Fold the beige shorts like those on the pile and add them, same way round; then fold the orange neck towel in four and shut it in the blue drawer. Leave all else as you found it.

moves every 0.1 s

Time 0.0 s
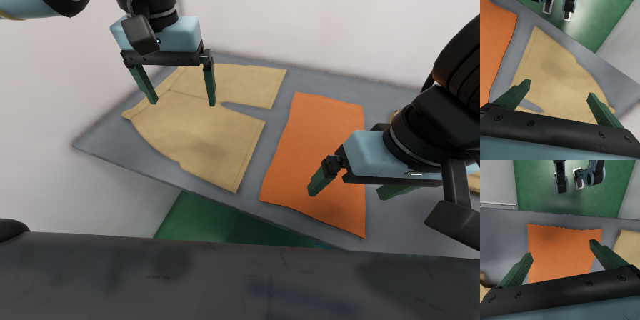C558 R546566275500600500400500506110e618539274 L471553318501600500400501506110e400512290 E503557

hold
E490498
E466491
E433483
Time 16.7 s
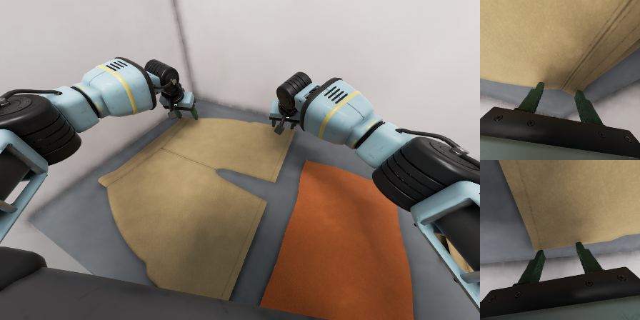C548 R543597382512587548403500524060e572552287 L446597397505591541401500513060e412543303 E508548

hold
hold
hold
R500501500 L499501500
R500502500 L499502500
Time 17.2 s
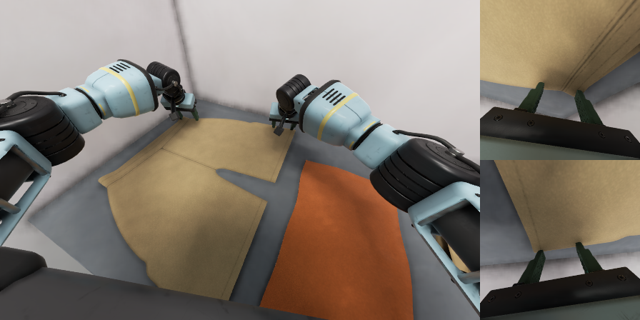C548 R543598382512587548403500524060e571553287 L446598397505591542401500513060e412543303 E508548

R500503500 L500503500
R500503500 L500503500
R500504500 L500503500
R500504500 L500504500
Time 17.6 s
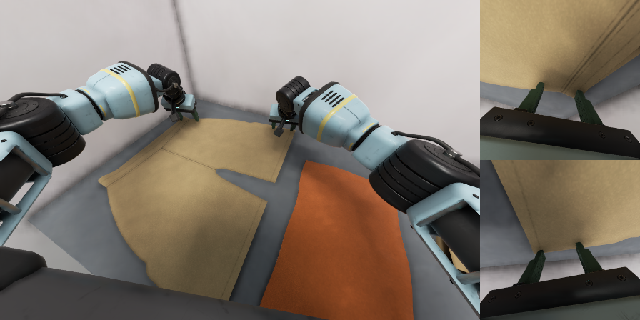C548 R544599382512587548403500524060e571553287 L446599397505591542401500513060e412544303 E508548

R500503500 L500504500
R500503501 L500503500
R500503501 L500503499
R500503500 L500504499
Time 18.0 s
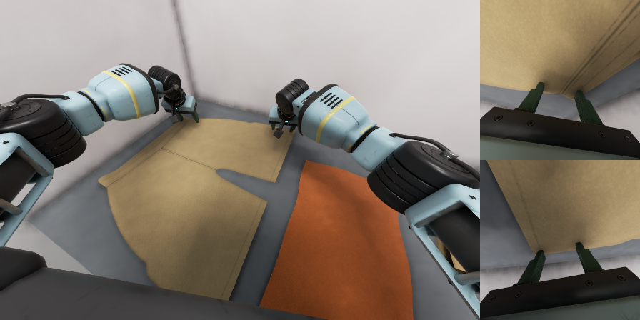C548 R544600383512587548403500524060e571554287 L446600397505591542401500513060e412544303 E508548

R500504500 L500503500
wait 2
L500502501
L500503501
R500504500 L500503500
hold
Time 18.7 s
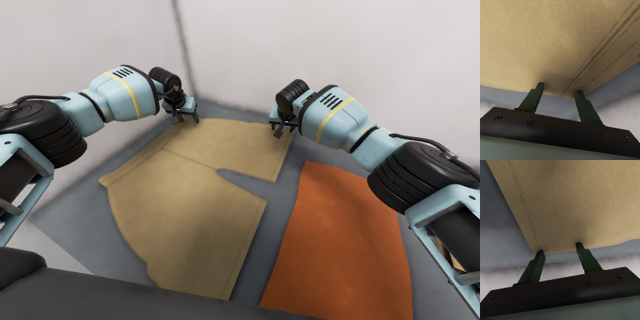C548 R544600383512586549403500524060e571554287 L446601397505591542401500513060e412545303 E508548

hold
L500504501
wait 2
R500504500499501500497 L500504500500500500497
hold
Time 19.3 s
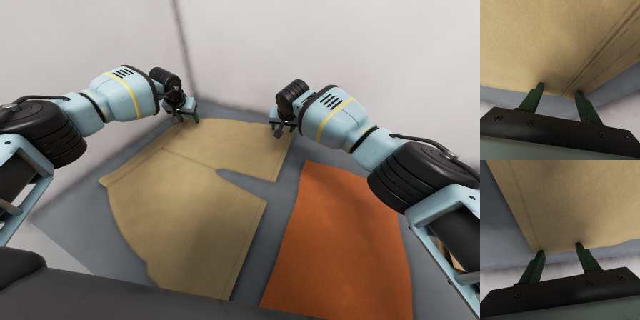C548 R543600383512586549403500525057e571554287 L446601397505590542401500513060e412545303 E508548

R500505500500500500497
L500504501499500500497
R501504500499500499497
L500504501499500500497
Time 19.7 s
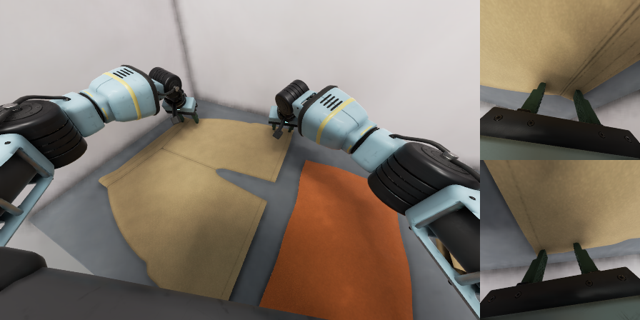C548 R543600383512586549403500524051e571554287 L446601397505591542401500513055e412545304 E508548

R501505500499500500497
L499504500500500500497
R502505500499501500497
L499504501500500500497
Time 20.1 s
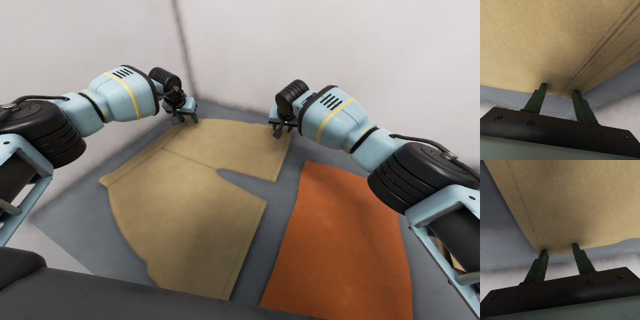C548 R543600383512586549403499525046e571554287 L446601397505590542401500513050e412545303 E508548

R502505500499500499497
L500504501499500500497
R502504501499500500497
L500505500499500500497
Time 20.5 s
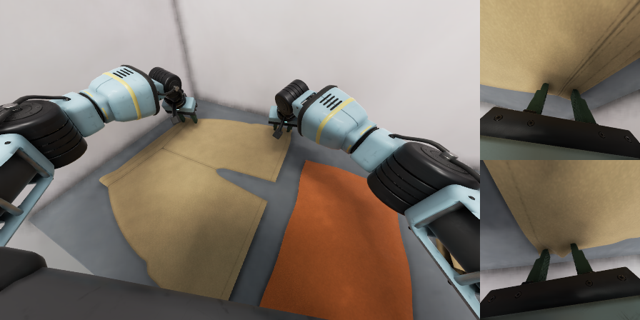C548 R543600383512586549403499524041e571554287 L446601397505591542401499513044e412545304 E508548

R502505500499501499497
L500504500500500499497
R502505500499500500497
R502505500499500500500 L500504501499499500497
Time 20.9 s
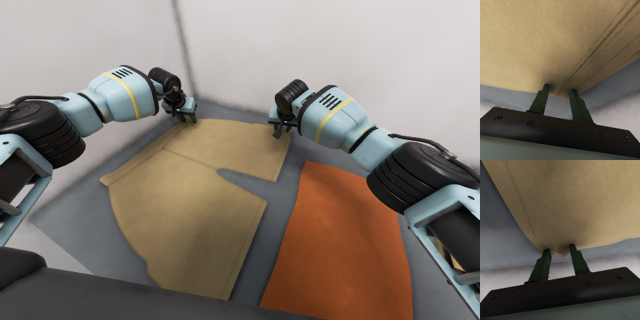C548 R543600383512586549403500524036e571554287 L446601397506590543401500513039e412545303 E508548

R502504500499501500497
L500505501500500500497
R502505501500500499497
L499504500499500500497
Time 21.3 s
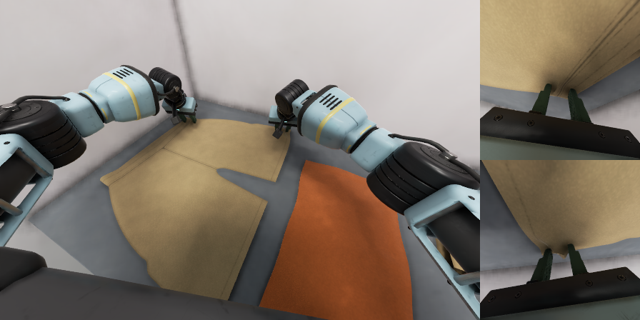C548 R543600383512586549403500525031e571554287 L446601397505590543401500513034e412545304 E508548

R502505500499500500497
L500504501499500500497
R502505500499501500497
L499505501500500500497
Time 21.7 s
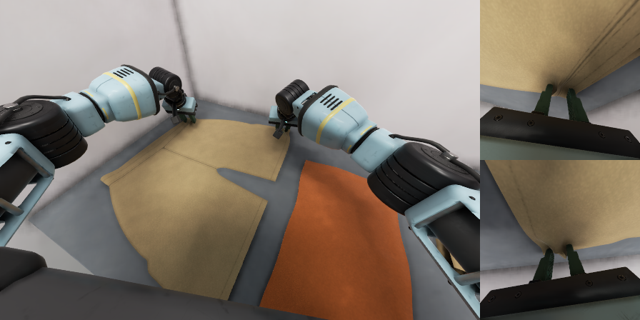C548 R543600383512586549403499525026e571554287 L446601397505591542401500513029e413545304 E508548

R501505500499500499497
L499504501500500500497
R501505501499500500497
L499504501499499500497
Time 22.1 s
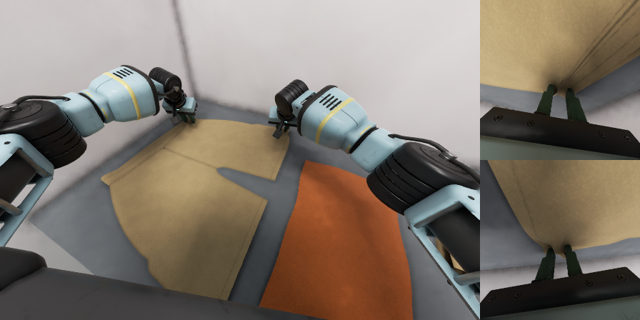C548 R543600383512586549403500524020e571554287 L446601397505590542401500513024e412545304 E508548

R502505500499501500497
L499505501500500500497
R502504500499500499497
R502505500 L498504500499500500497
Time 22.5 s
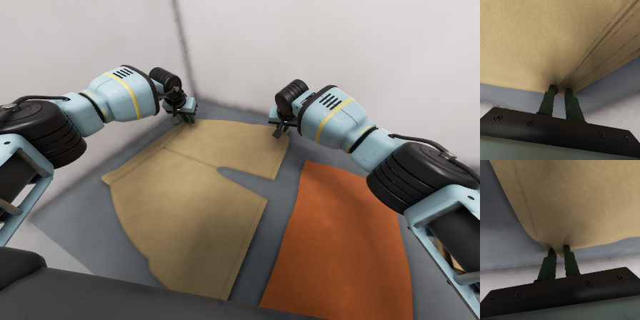C548 R543600383512586549403500524015e571554287 L446601397505590543401500513020e412545304 E508548

R502505501499501500497
L499504501500499500497
R503505500500500500497
L498505501499500500497
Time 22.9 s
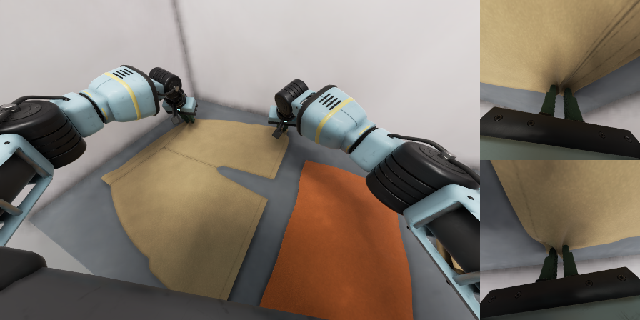C548 R543600383512586549403499524012e571555287 L446601397506590542401500513016e412545303 E508548

R503505500499501499497
L498504501500500501497
hold
L498505501
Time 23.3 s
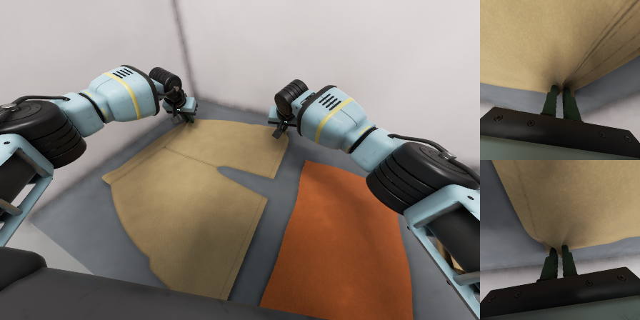C548 R543600383512586549403500525010e571554287 L446601397506590542401500513012e412545303 E508548

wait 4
L498504501
hold
hold
hold
L498505501
hold
hold
R502505501499500500495 L498505501499499500494
R501505501499500500495 L499505501499499500494
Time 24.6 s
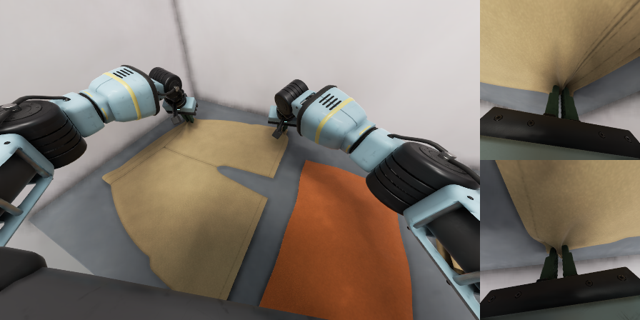C548 R543600383511586549403499524010e571554287 L447601397506590542401501513007e412545304 E508548

R501505501499500499495 L500505501
R500505501 L500505500
R500505501 L501505500
R501505501
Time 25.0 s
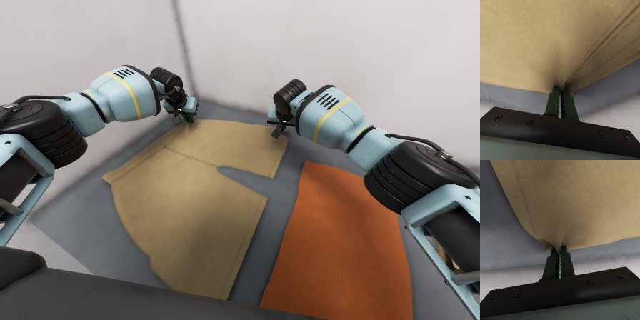C548 R542600383512586549403500524005e570554288 L447601397506590542401500513007e413545304 E508548

L500505501
L500505501
R501505500499501500490
hold
hold
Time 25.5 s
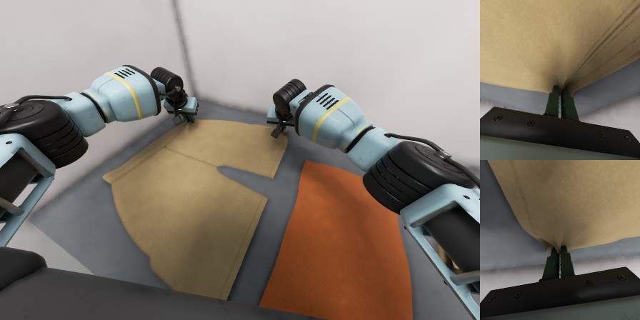C548 R542600383512586549403500525005e569554288 L447601397505590542401500513006e413545304 E508548

hold
hold
hold
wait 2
R500500498 L499502500
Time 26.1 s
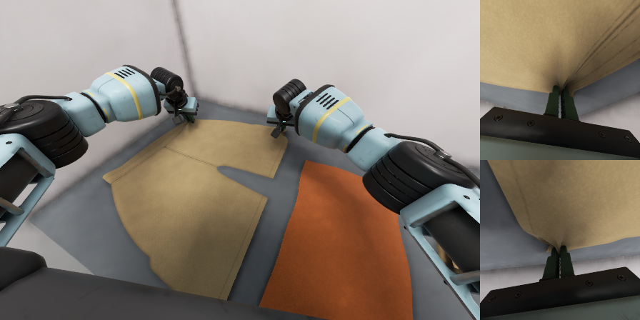C548 R542600383512586549403500525004e569554288 L447601397505590542401500513006e413545304 E508548

R499495496 L499499499
R499489495 L498496498500501500500
R498484493 L498492497
R497481492 L498490497
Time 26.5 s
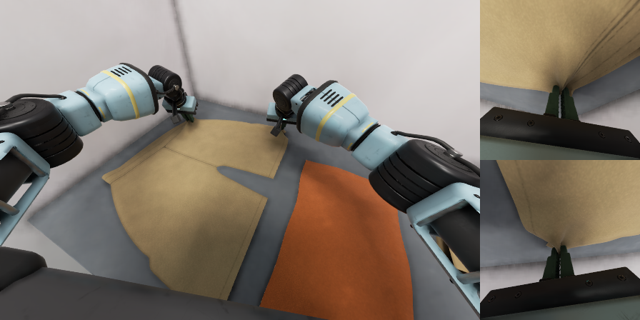C548 R541596380512587548403500525004e572553287 L447599396506590542401500514006e411544303 E508548

R497481491500501500500 L498489497
R497479490 L498488497499501500500
R497478490 L498487496
R496476490 L498487496500501501500
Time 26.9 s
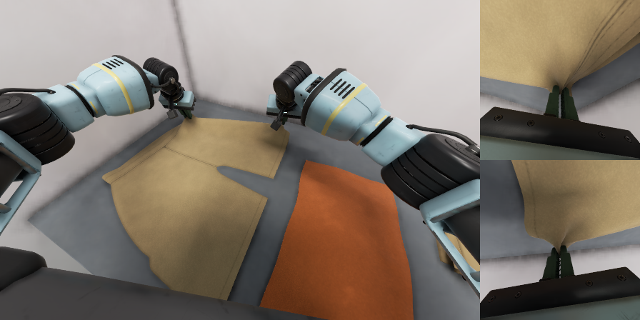C548 R539587376513587548403500526004e575550287 L447594394507591541401501515006e409541302 E508548

R495476489500501499500 L497487496
R495476489e504486500 L498487496500501500500
R495477489e504485500 L498487496
R496477490 L498487496
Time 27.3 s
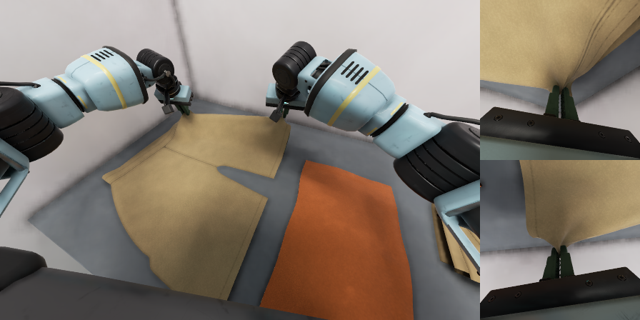C548 R537577372514586549404500527004e577544287 L446588392507591541401500516006e406538301 E508548

R496477490499501500500 L498487496500501500500
R496478490 L498488497
R496479491 L499489497
R497482492500500500500 L499491497
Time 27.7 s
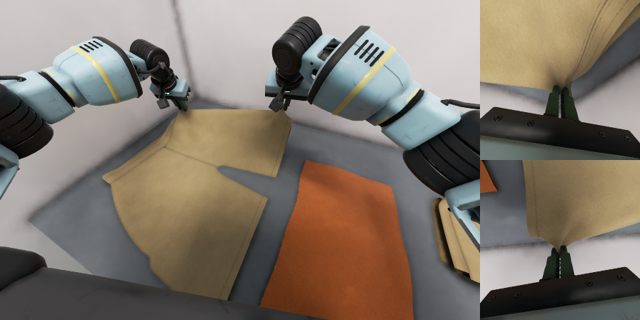C548 R535567368514587548404500527004e578540287 L445583391507591541401500517006e404536300 E508548

R497483493 L499491497500501501500
R497486494 L499492498
R497488494 L499493498
R499493497500501500500
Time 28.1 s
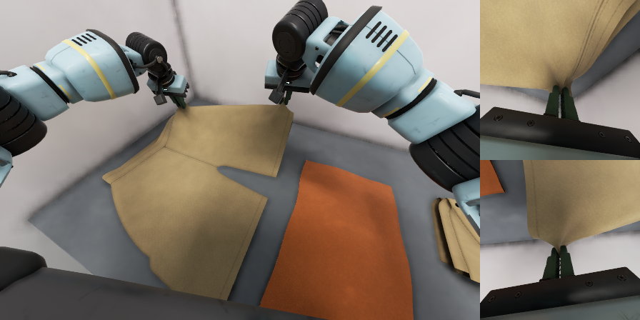C548 R534561365514587548404500527004e578537287 L445580390507591541402499518006e403534300 E508548

hold
hold
hold
hold
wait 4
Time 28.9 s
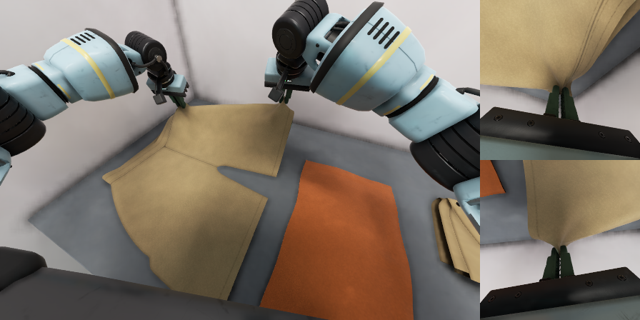C548 R534560365514587548404500528004e578537287 L445579390507591541402500518006e403534300 E508548

B494502500
B484505500
L498498498 B472508500
B461512500
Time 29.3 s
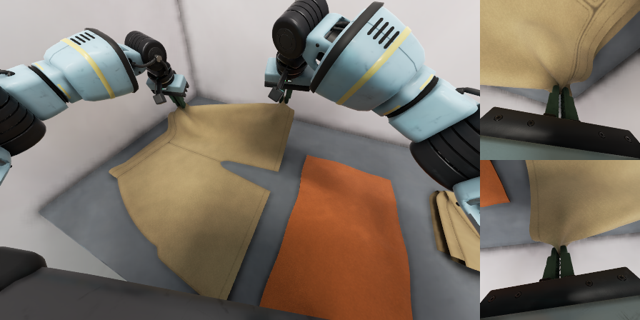C548 R534561365514587548404500528004e578537288 L445580390507591541402499518006e404534301 E508548

B452515501
L499499499 B445517501
B440518501
B438519500
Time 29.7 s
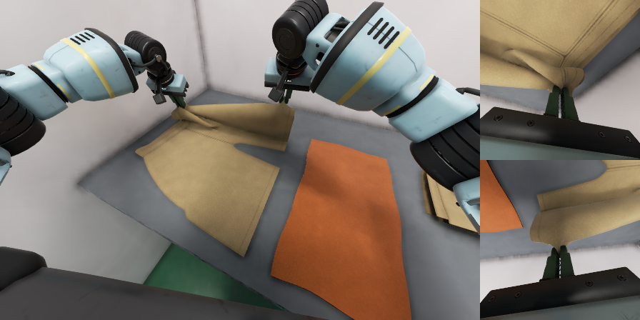C548 R534560365514587548404500528004e579537290 L445579390507591541402500518006e405534303 E508548

B438519500
B441518500
B446516501
B454514501
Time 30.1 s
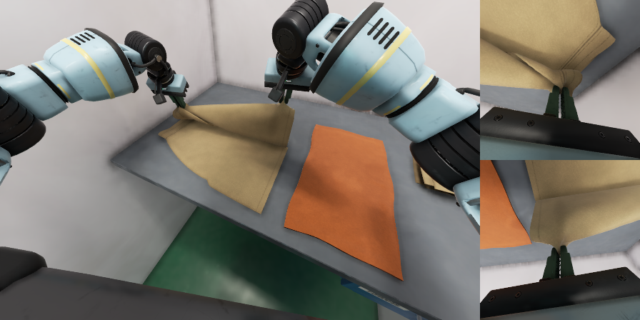C548 R534560365514586548404500528004e579537289 L445579390507591542402500518006e405534303 E508548

B463511500
B473508500
B485505500
hold
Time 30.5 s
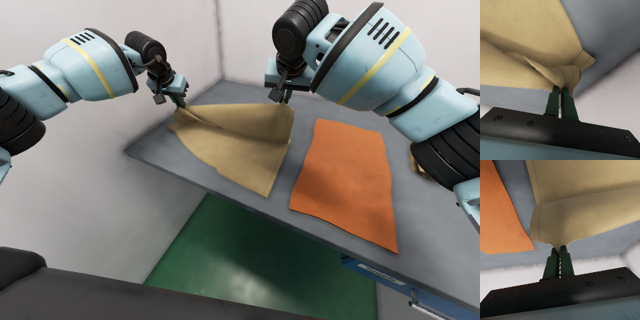C548 R534560365514586548404500528004e578537288 L445579390507591542402500518006e403534301 E508548

hold
hold
hold
hold
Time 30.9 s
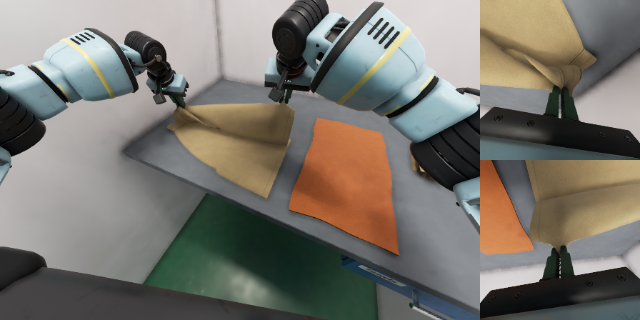C548 R534560365514587548404500528004e578537287 L445579390507591541402500518006e403534300 E508548

hold
hold
R498500496 L500501500
R496499492501501500500 L499502498501501500500
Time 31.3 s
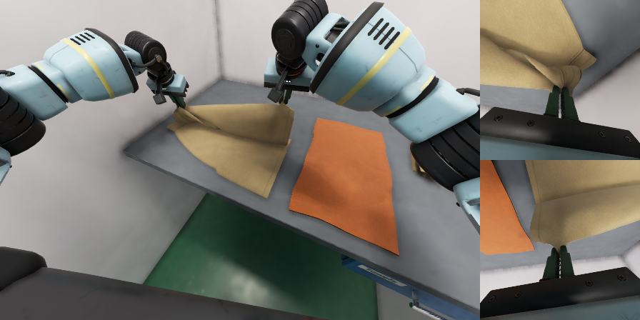C548 R533560363514587548404500528004e578537287 L445579390507591541402500518006e403534300 E508548

R496499490502501499500 L499503498502501499500
R495500488502501499500 L498503498502501499500
R494502487502501499500 L499504498502501500500
R494503486 L498504498502501500500
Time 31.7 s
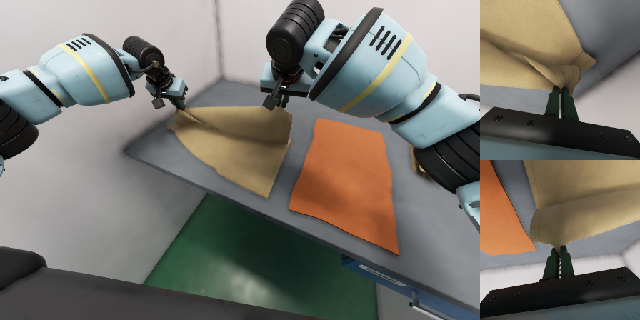C548 R531561358516585551404500530004e580538286 L444581389509589544402500520006e400535298 E508548

R493505485502501499500 L499504497502502499500
R492506484502501499500 L498504497503502499500
R492507483502501499500 L498505497503502499500
R492508482502502499500 L498505497503502499500
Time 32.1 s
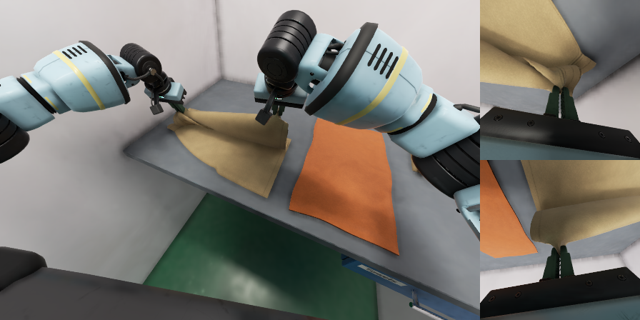C548 R527563352518583553405500531004e581541286 L444583388512587547403500523006e396537297 E508548

R492510482503502499500 L498505497503501499500
R491511481503501499500e503505499 L498505496503501500500
R491511480503501499500e500504500 L498505496503502500500
R490512480502502499500e500500500 L498505496503502499500
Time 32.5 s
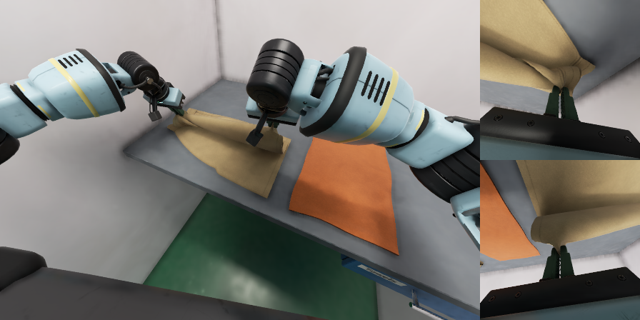C548 R523568343520580557406500533004e582544286 L443585386513585551403500525006e392538294 E508548

R490514480502502499500e500495500 L498506497503502499500
R490514480503502499500e500492500 L498505497503502499500
R491515480503501499500e497492501 L499505497503502499500
R491516480502501499500e496492501 L498506496503502499500
